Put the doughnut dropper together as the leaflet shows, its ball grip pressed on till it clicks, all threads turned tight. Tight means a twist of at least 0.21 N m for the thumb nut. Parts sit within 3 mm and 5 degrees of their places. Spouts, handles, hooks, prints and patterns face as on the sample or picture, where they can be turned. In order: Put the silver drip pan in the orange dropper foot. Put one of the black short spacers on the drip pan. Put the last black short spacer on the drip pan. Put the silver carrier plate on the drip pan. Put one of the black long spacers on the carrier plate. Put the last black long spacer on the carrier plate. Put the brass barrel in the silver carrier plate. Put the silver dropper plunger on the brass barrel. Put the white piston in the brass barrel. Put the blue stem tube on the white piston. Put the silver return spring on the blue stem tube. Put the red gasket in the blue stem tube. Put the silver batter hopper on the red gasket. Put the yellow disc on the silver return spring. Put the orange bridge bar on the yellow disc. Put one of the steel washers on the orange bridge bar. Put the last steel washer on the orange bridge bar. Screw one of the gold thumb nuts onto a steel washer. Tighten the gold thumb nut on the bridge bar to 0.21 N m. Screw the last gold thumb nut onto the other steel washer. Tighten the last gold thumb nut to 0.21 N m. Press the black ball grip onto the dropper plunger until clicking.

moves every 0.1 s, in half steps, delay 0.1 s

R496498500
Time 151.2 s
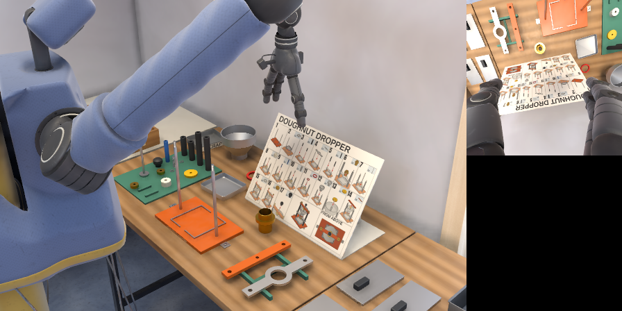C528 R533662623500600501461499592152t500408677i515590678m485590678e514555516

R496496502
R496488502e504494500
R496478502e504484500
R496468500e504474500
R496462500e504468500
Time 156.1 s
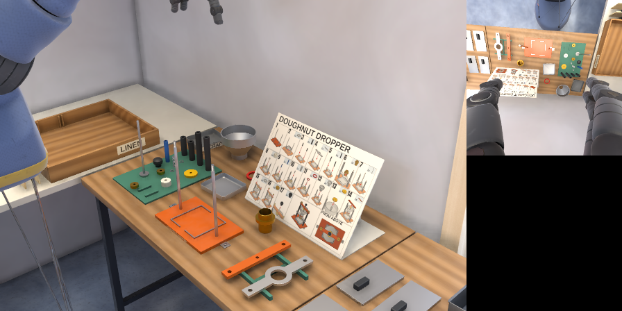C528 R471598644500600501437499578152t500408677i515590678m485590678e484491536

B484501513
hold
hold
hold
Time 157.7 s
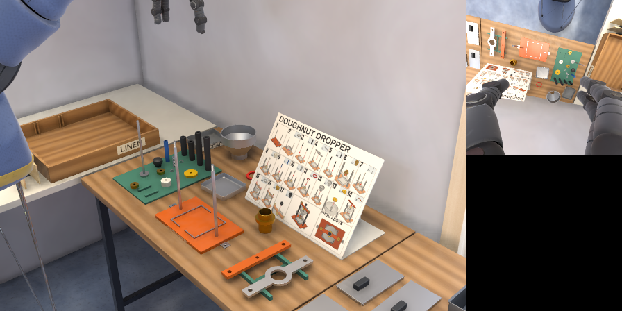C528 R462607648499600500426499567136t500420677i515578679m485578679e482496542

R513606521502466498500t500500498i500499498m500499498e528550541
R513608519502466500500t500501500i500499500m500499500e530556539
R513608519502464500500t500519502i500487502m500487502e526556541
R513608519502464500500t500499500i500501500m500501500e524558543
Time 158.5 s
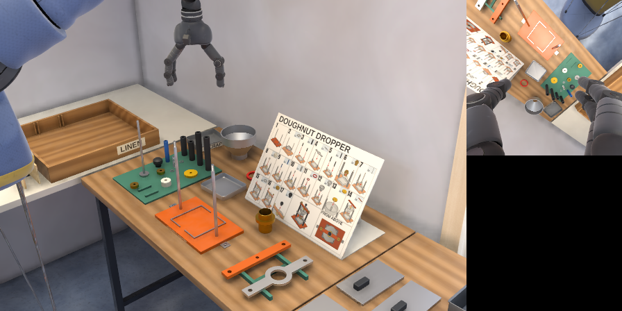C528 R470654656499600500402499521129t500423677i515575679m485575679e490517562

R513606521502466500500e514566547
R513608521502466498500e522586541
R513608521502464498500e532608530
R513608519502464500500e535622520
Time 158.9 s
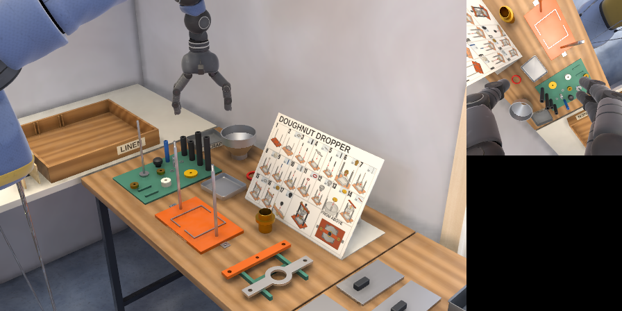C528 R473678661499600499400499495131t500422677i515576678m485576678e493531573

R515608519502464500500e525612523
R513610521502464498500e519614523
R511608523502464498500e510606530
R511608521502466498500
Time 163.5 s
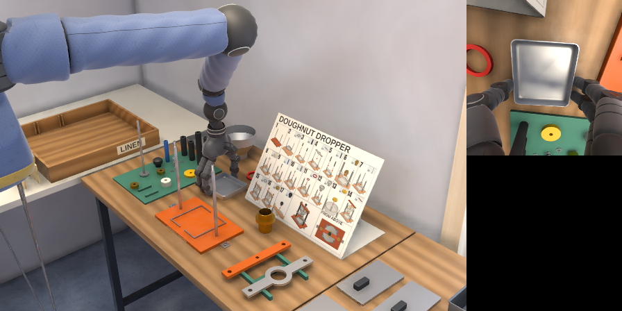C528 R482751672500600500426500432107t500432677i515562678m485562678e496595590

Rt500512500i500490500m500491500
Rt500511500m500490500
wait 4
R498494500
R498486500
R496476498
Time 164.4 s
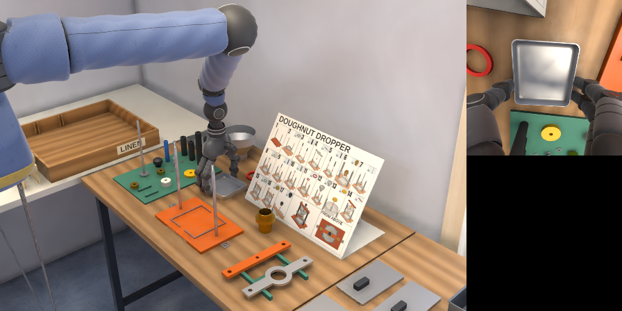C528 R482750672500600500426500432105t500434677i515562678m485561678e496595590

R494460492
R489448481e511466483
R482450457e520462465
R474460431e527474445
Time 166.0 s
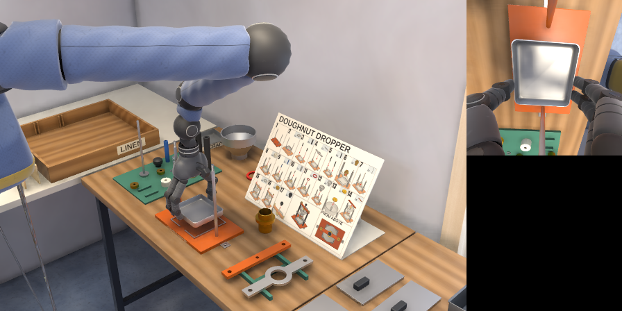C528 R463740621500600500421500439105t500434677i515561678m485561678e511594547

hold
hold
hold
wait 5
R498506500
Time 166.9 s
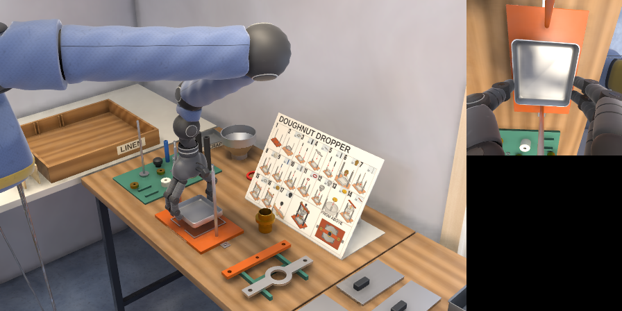C528 R463740621500600499421500439105t500434677i515561678m485561678e512594547

R496514500
R496522500
R496526500500500498500
R496524500
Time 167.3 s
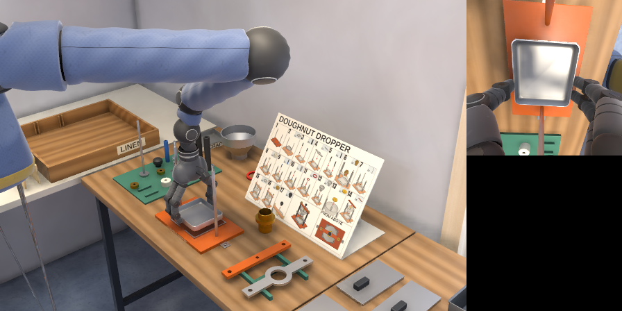C528 R463744621500600499421500439105t500434677i515561678m485561678e511597547

R496516500
R498506500
hold
hold
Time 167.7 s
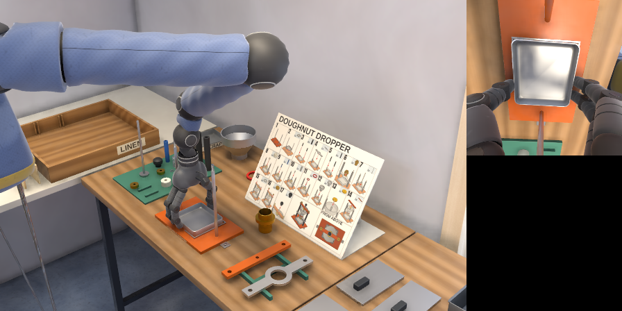C528 R463747621501600499421500439105t500434677i515561678m485561678e511600548

Rt500508500i500494500m500494500
Rt500503500i500498500m500498500
Rt500499500i500501500m500501500
Rt500498500i500502500m500502500
Rt500497500i500503500m500503500
Rt500496500i500504500m500504500
Rt500494500i500508500m500508500
Rt500496500
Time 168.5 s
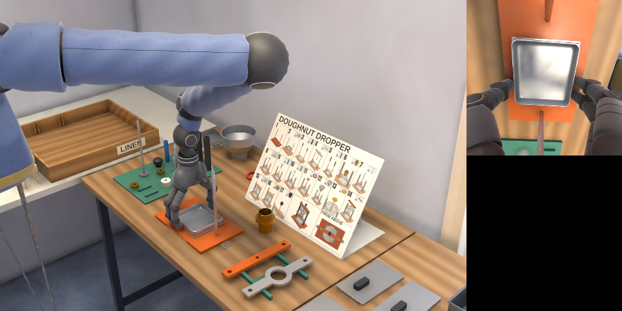C528 R463747621501600499421500439114t500429676i515566678m485565678e511600548

Rt500498500
hold
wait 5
R498492500
R498484500
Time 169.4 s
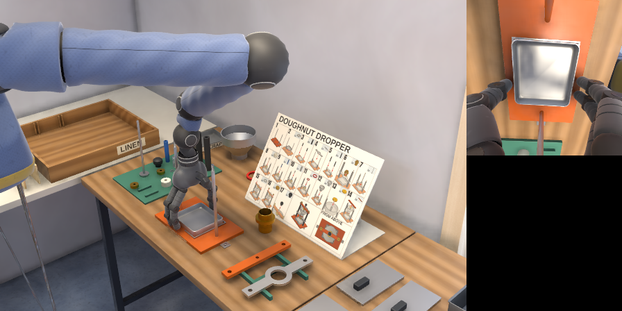C528 R463747621501600499421500439122t500427677i515571678m485571678e511600548

R496472500
R496464500
R498468500e500480500
R498480500e500484502
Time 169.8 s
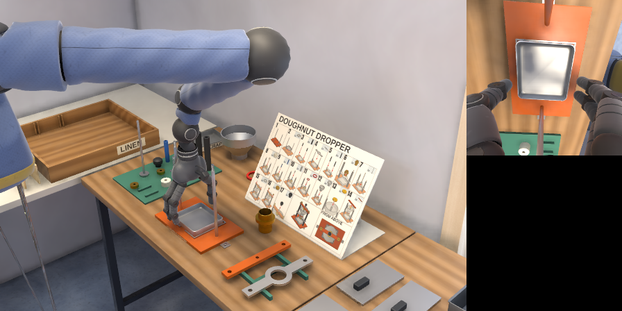C528 R463742621501600500421501439122t500427677i515571678m485571678e511597547

R496490502e500496500
R498494500e500498498
R498496500e500500498
Re500502498
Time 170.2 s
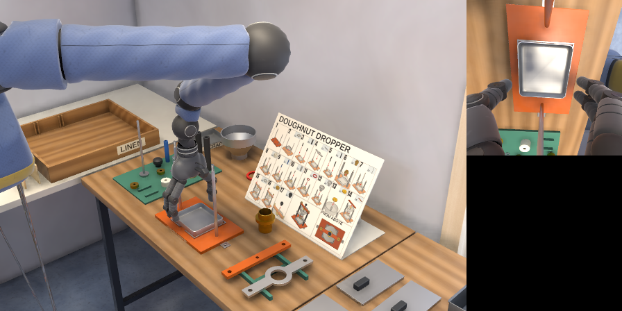C528 R463740621501600499421500439122t500427677i515571678m485571678e511594548

hold
hold
R498486502500498502500t500512500i500492500m500492500
R498472506500496504500t500515500i500488500m500488500
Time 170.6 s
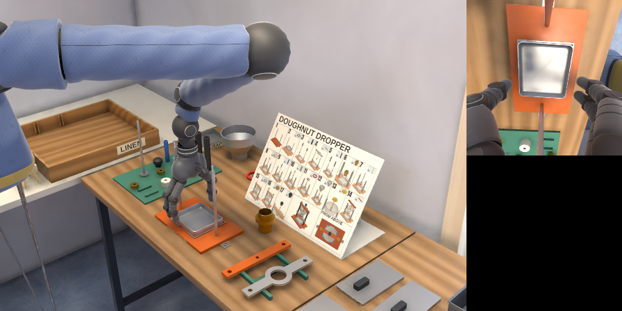C528 R463740621501600499421500439122t500427677i515571678m485571678e511594548

R499450512503494510500i500488500m500488500
R497432518505490514500i500488500m500488500
R486414531505490516500i500488500m500488500
R470408544505490514500t500502500i500488500m500488500e502454498
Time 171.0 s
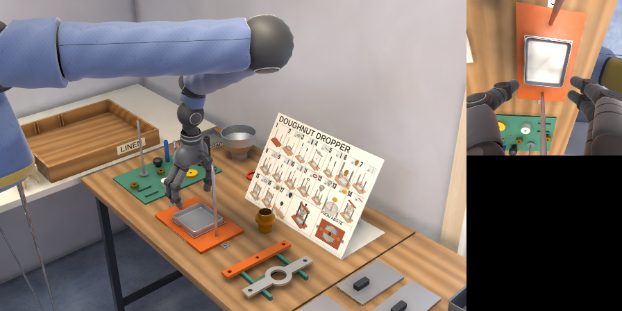C528 R463728625493600502425496434093t500441677i515557678m485557678e512589543

R453416558503492512500t500506500i500488500m500488500e495460528
R441430569501494510500t500508500i500488500m500488500e491472551
R438448581500494508500t500509500i500488500m500488500e486482569
R443464591502494508500t500511500i500488500m500488500e482492575
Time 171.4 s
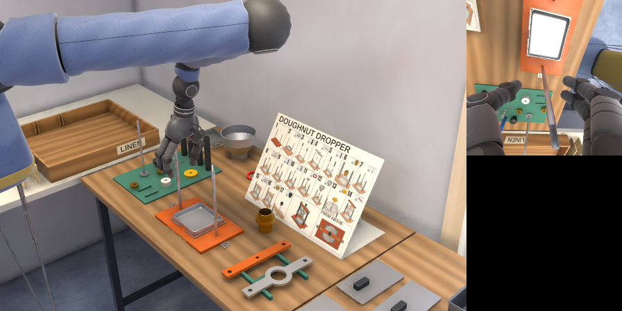C528 R453712638485599503429491430073t500447677i515543678m485542678e511580549

R459484600503494512500t500512500i500490500m500490500
R475500605505492514500t500512500i500495500m500495500
R490512609507490516500t500512500i500496500m500496500
R496516612507490516500t500503499i500496499m500496499
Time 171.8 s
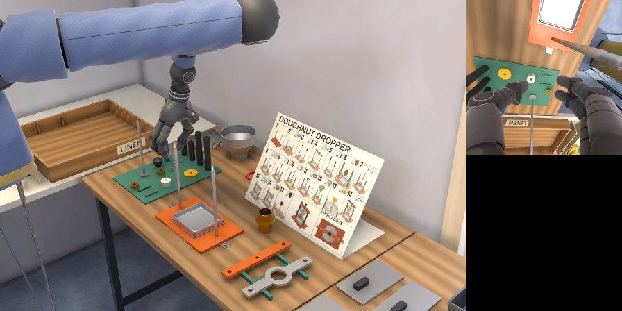C528 R445710660476597504434487426049t500461677i515532678m485532678e507581565

R500520614507490516500t500513497i500488497m500488497e472532574
R502522612507490516500t500502500i500499500m500499500e466528574
R502522612507490516500t500511498i500494499m500494499e462536578
R502520612507490514500t500498502i500506502m500506502e454538582
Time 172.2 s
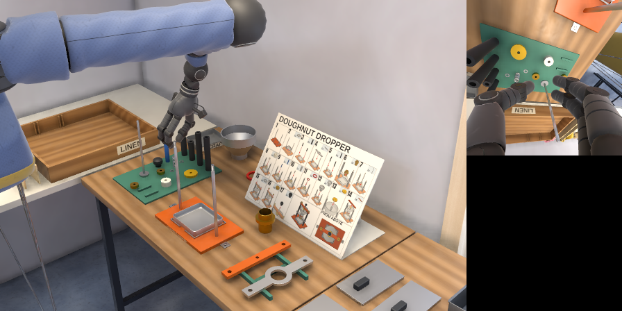C528 R446714684464593505442482420034t500470675i515526677m485526677e500587581

R504524612507490514500t500498501e444538585
R506524612509490516500i500505501
R506528610507490516500
R506528608507492514500m500501500
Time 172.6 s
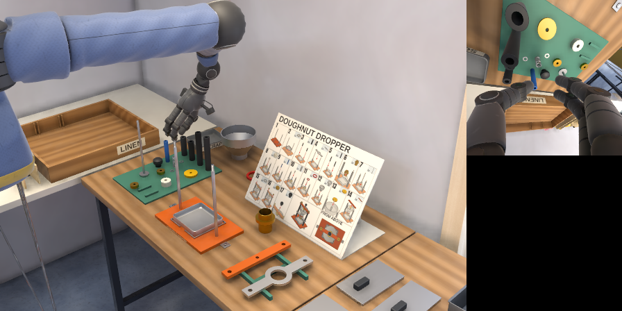C528 R447720708452588505452479415039t500468676i515530678m485530678e489595600

R505526594507492512500
R504522578507494510500
R503514554504496506500
R502508530502498502500
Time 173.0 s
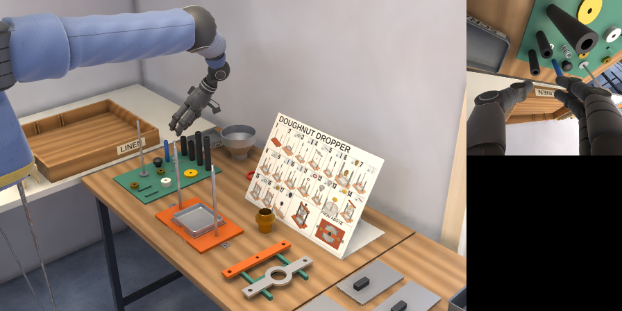C528 R448725727444582505459477412040t500468676i515530678m485530678e470603621

R501502512502500500500
hold
hold
hold
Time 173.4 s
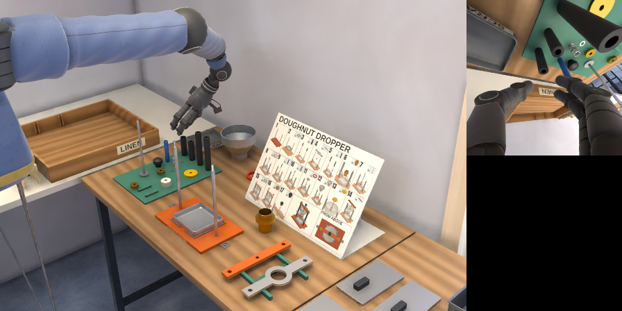C528 R449726730443582505460478411040t500468676i515530678m485531678e464605626

hold
hold
hold
R496498498
hold
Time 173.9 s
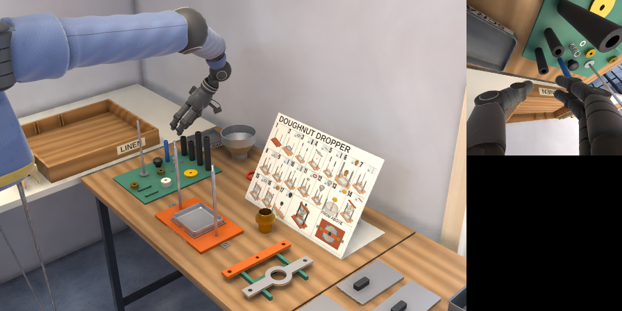C528 R449726730443582505459478411040t500468676i515530678m485531678e465605625

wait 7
R498508496t500501500i500499500m500498500
R498518494t500508498i500494498m500494498
R498532494t500502500i500498500m500498500
R498540496t500508498i500493499m500493499
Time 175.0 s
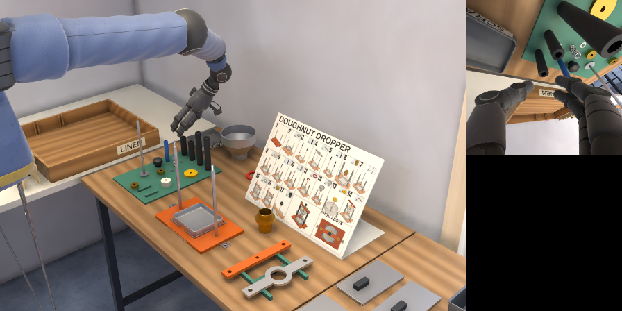C528 R449728729443582505459478411037t500470676i515529678m485529678e464606625

R496534498t500499501i500500501m500500501
R498522498t500504499i500497499m500496499
Rt500497502i500502501m500502501
Rt500498501
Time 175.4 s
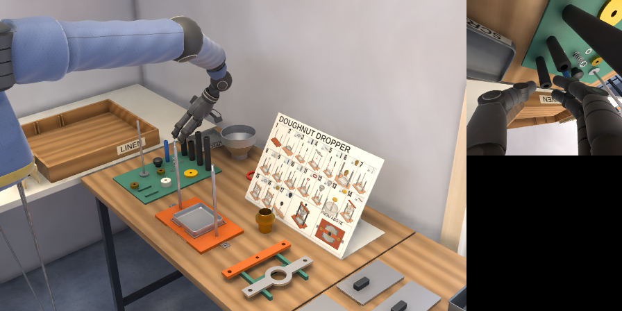C528 R449736729443582505460478411029t500474676i515525677m485525678e461612627

hold
R496498498m500501500
Rt500504500i500496500m500495500
Rt500512500i500488500m500488500
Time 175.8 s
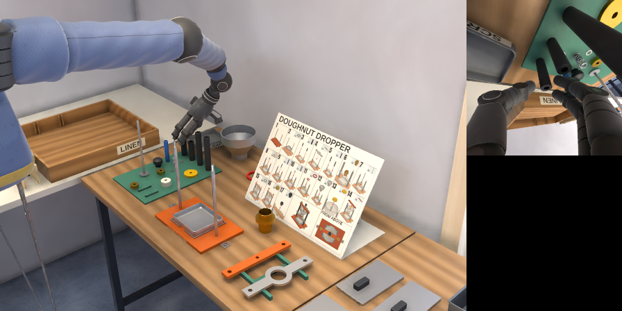C528 R449736729443582505459478411032t500472677i515526678m485526678e461612627

Rt500506500i500495500m500495500
Rt500506498i500495498m500495498
Rt500511495i500491496m500491496
Rt500518493i500485495m500486495
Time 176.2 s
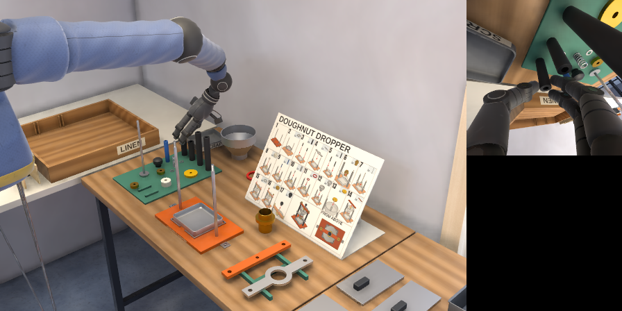C528 R449736729443582505459478411016t500480676i515520678m485518677e461612627

Rt500517493i500485495m500487496
Rt500514494i500484494
Rt500513494i500480493
Rt500511496i500482494m500500501
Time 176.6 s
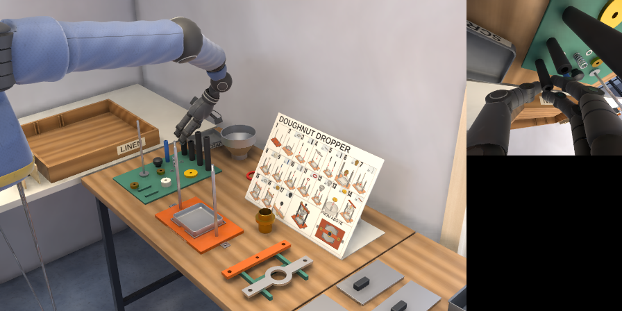C528 R449736729443582505459478411005t500485675i515520678m485506673e461612627

Rt500508497i500484495m500503501
Rm500503501
R496496498
R496486498i500485495m500501500
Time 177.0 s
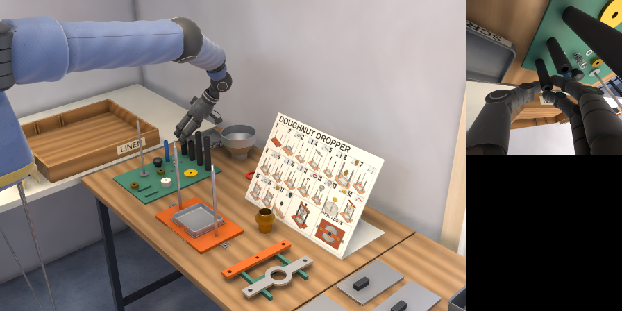C528 R449736729443582505459478411007t500484675i515519678m485508674e461612627

R496474498
R496454494
R493440482
R490430460t500510496m500499500
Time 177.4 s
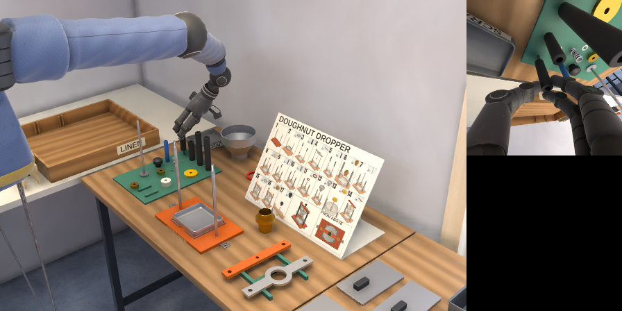C528 R449729729443582506459478411007t500484675i515519678m485508674e464608625

R485428437t500511496i500484495m500498500
R490428416t500513495i500483494m500496499
R499434406t500514494i500481493m500495498
R507438404m500496498
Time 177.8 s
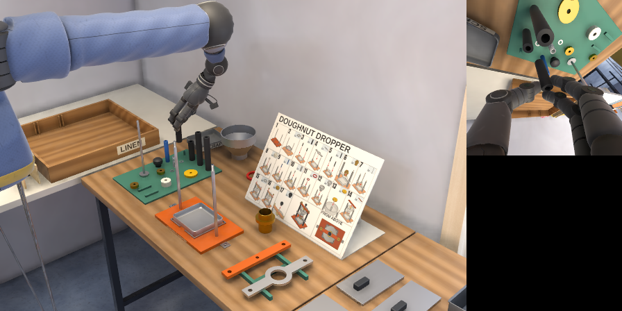C528 R447715715444583506459479411006t500485675i515520678m485506674e482597609

R509442405t500515494i500479493
R511442405m500498500
R511442403
R513442403e546462414
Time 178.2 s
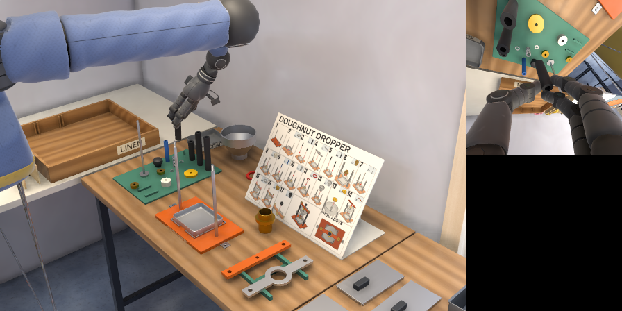C528 R449702695444583507459479411004t500485676i515520679m485505674e497590588

R513442403t500512495i500483494m500501500
R513444403t500510495i500484494m500502500
R515442403t500509497i500486495m500503501
R515444403t500508497
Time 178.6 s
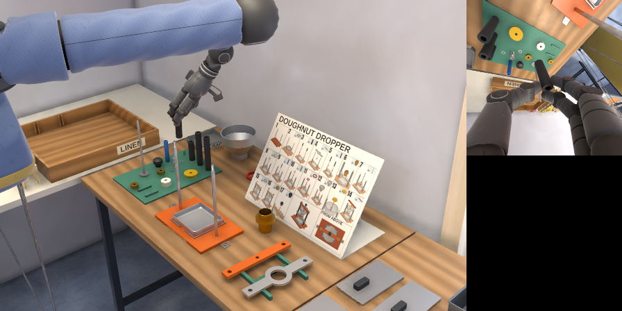C528 R452690674444582507459479411005t500485676i515520679m485505674e506582567

R513442403i500483494
R513444403e517460411
R513444407i500485494e513462411
R510450419t500508497i500486495
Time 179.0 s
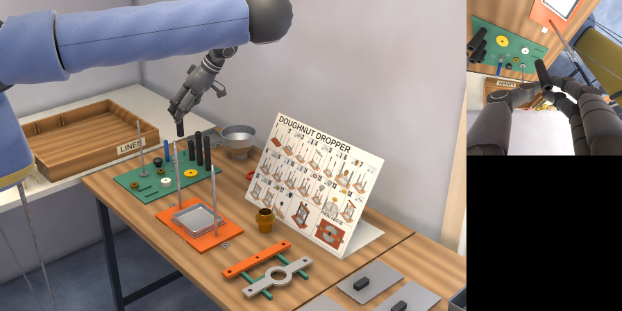C528 R456678654444582507459479411006t500484676i515519679m485507675e512574545

R507460432i500487495
R506470454i500486495
R501484472t500507497m500501500
R497492488
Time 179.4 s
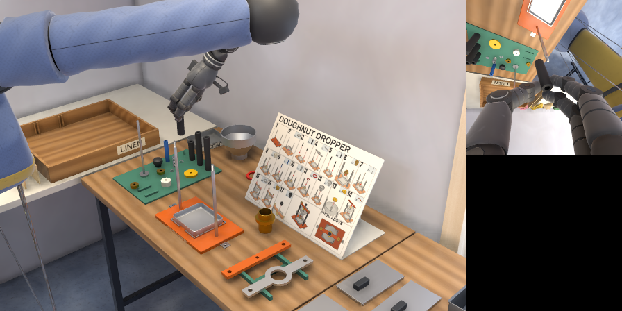C528 R457671641443582506459479411007t500484676i515519679m485507675e513569530

hold
Rt500508497
R498498500t500509496i500485494
Rt500510496i500484494m500498500
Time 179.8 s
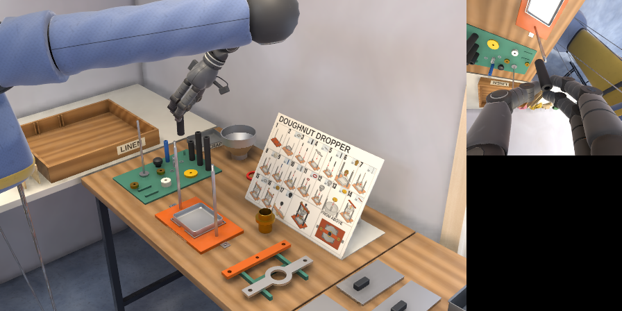C528 R457670640443582506459478411007t500484676i515519679m485507675e513569529

hold
Rt500511496i500484494m500498499
hold
Rt500510497i500486495
Rt500509496m500501500
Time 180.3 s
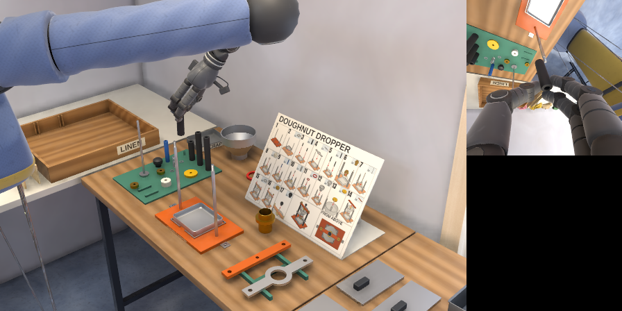C528 R457670640443582506459478411006t500484676i515519679m485506674e513569529

hold
Rt500508497i500487496m500501501
Ri500485495
R494498500t500510496i500484494m500499500
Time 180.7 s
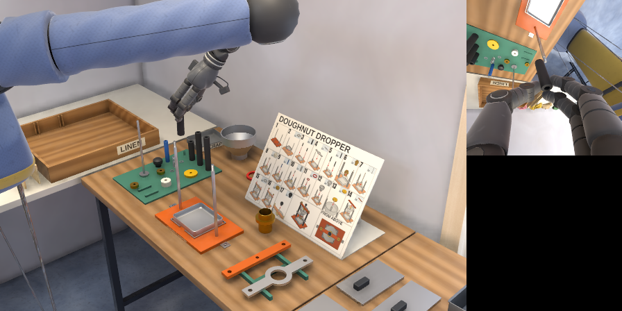C528 R457670640443582506459478411007t500484676i515519679m485507675e513569529

R488500497498500496500t500509496
R480504495496500494500t500509497i500487496m500500499
R472506491494500492500t500508497m500501500e497490520
R467510490492500492500
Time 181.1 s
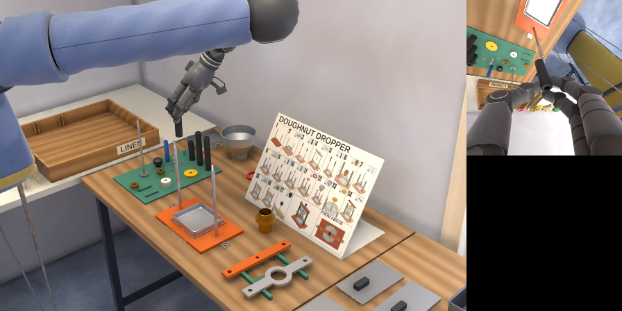C528 R455671639445583504459477412007t500483677i515519679m485507675e513569530

R476516493i500486495
R488526497498500498500t500507497i500487495
R498526500
R498530500
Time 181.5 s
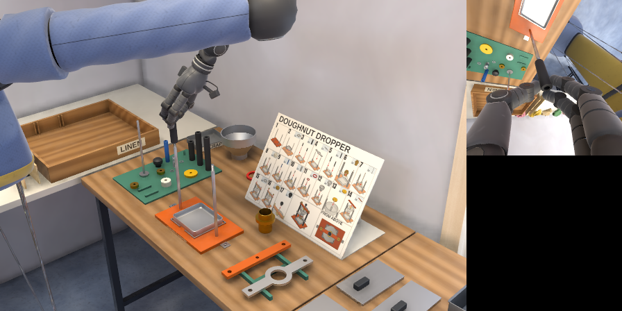C528 R452676638448585501458476413007t500483677i515519679m485507675e513569533

R498542500t500508497i500487495
R496558500t500509497i500486495
R496578500m500499500e499542516
R496592502e499546520
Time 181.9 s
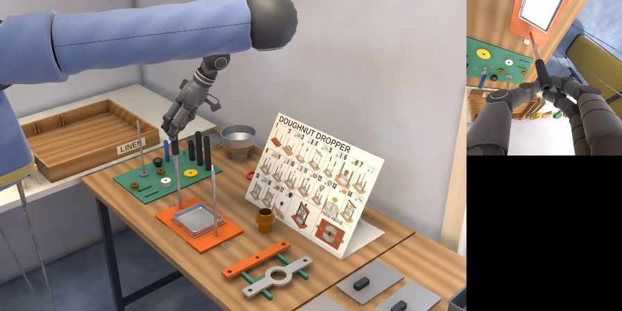C528 R452687638447585501458475413007t500483677i515518679m485507675e513574535

R498600500
R498602500i500488495m500501500
R496604500t500507497
R496602502t500506498i500489496m500502501
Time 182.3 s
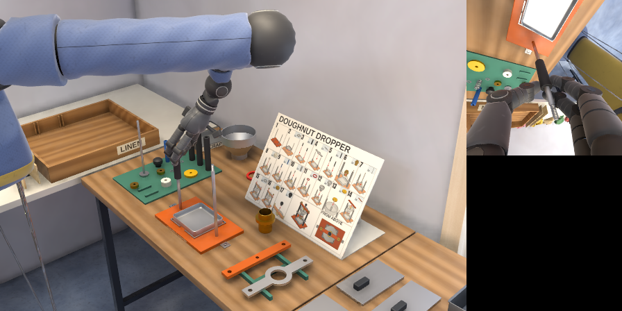C528 R452709638447585501458475413007t500483677i515519679m485507675e513585540

R498592500m500501501e493550518
R496582500t500507497i500486495m500499500
R496562500t500508497m500499500
R498546500t500507497
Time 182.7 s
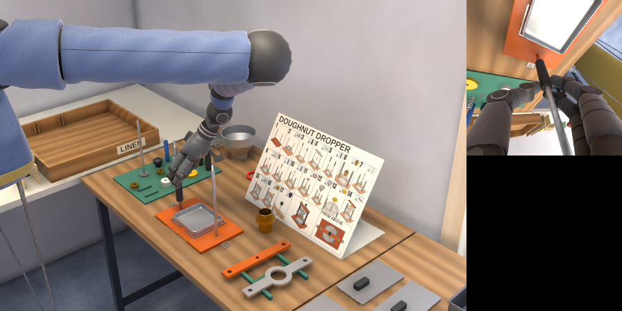C528 R452729638447585501458475413007t500484677i515519679m485508676e512597544

R498528500i500487496
R498518500
R498508500
R496502500
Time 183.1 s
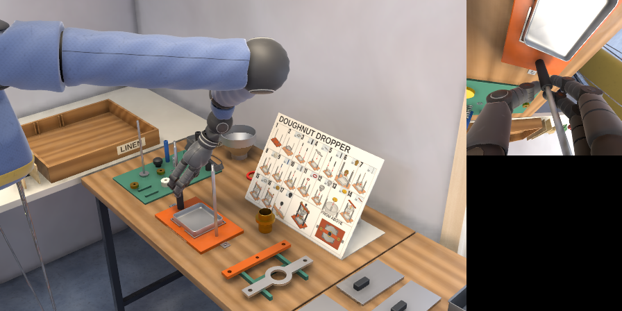C528 R452735638448585501458475413007t500484676i515519679m485508676e511602546

Rt500506498i500488496m500501500
hold
Rt500504499i500491497
Rt500502499i500497499m500499500
Rt500499500i500501500m500501500
Rt500498500i500502500m500502500
